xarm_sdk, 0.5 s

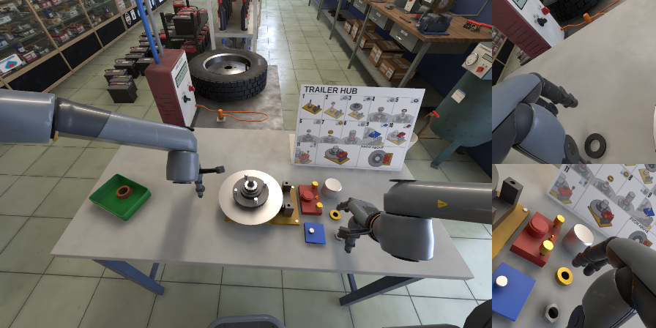R 362 -292 935, -1 2 -100, 97 -25 -1, 96, tips 17 -13 122, 29 106 123, 6 107 124, -13 40 67. L 553 147 916, 1 1 -100, -97 -26 -1, 63, tips 16 9 123, 28 -99 126, 6 -43 75, -13 -40 66. Head -2 49. Camera 128 -3 1480, 66 -2 -75, -4 -100 0
right.set_servo_cartesian([361.7, -291.8, 935.3, -179.4, -0.9, 75.7])
right.set_gripper_position(850)
right.move_thumb(16.8, -13.3, 121.7)
right.move_index(29.1, 106.0, 123.4)
right.move_middle(5.6, 107.0, 124.3)
right.move_ring(-13.1, 40.3, 66.6)
left.set_servo_cartesian([552.6, 146.8, 915.9, -179.5, 0.2, -75.1])
left.set_gripper_position(560)
left.move_thumb(16.4, 8.7, 122.7)
left.move_index(28.3, -98.8, 125.8)
left.move_middle(5.6, -43.3, 75.0)
left.move_ring(-13.1, -40.3, 66.4)
head.move(-2.1, 48.8)

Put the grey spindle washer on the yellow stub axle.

right.set_servo_cartesian([361.8, -291.7, 935.3, -179.3, -0.9, 75.7])
right.move_thumb(16.9, -12.5, 121.5)
right.move_index(28.8, 106.2, 123.9)
right.move_middle(5.6, 107.4, 124.2)
right.move_ring(-13.1, 40.3, 66.4)
left.set_servo_cartesian([552.1, 147.0, 904.0, -179.5, 0.2, -75.1])
left.set_gripper_position(342)
left.move_thumb(16.6, -7.3, 118.2)
left.move_index(26.4, -78.1, 110.3)
left.move_middle(5.6, -43.3, 75.1)
left.move_ring(-13.3, -40.3, 66.5)
